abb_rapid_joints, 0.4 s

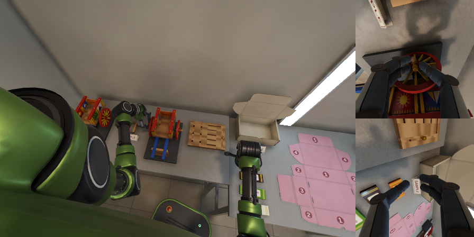R joints -14 -1 96 -6 -97 4, 534 -138 938, 63 2 -77, 76 20 62, 20, tips 0 -19 146, 12 18 146, -12 18 147. L joints 37 3 90 37 -66 141, 484 413 929, 6 -23 -97, 100 2 6, 17, tips 0 18 146, 12 -16 146, -12 -16 147. Torso joints 794. Base. Head 25 57. Camera 96 31 1786, 49 23 -84, 42 -91 0
T_ROB_R: MoveAbsJ [-14.2,-0.9,96.4,-6.5,-97.2,4.0], vmax, fine, tool0;
T_ROB_R: g_MoveTo 20.4;
T_ROB_R: Set_thumb [0.0,-19.3,145.8];
T_ROB_R: Set_index [11.5,17.9,146.5];
T_ROB_R: Set_middle [-11.5,18.4,146.7];
T_ROB_L: MoveAbsJ [37.5,2.7,90.2,37.5,-65.9,140.6], vmax, fine, tool0;
T_ROB_L: g_MoveTo 17.3;
T_ROB_L: Set_thumb [0.0,18.0,145.8];
T_ROB_L: Set_index [11.5,-16.3,146.3];
T_ROB_L: Set_middle [-11.5,-16.5,146.6];
Set_torso [793.6];
Set_base [0.0,0.0,0.0];
Set_head [24.9,57.3];

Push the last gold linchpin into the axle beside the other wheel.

T_ROB_R: MoveAbsJ [-14.2,3.0,91.1,-16.3,-91.0,-34.2], vmax, fine, tool0;
T_ROB_R: g_MoveTo 20.6;
T_ROB_R: Set_thumb [0.0,-19.6,145.0];
T_ROB_R: Set_index [11.5,18.1,146.9];
T_ROB_R: Set_middle [-11.5,18.3,146.7];
T_ROB_L: g_MoveTo 17.5;
T_ROB_L: Set_index [11.5,-16.6,146.2];
T_ROB_L: Set_middle [-11.5,-16.1,146.5];
Set_base [0.0,-0.1,0.0];
